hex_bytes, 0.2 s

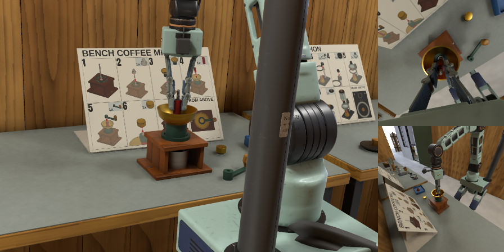R -6 325 1207, 0 100 0, 100 0 10, 18. Base. Camera 506, 2 31 95, 100 -7 0

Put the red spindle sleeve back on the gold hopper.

801801859800800800E96800800800
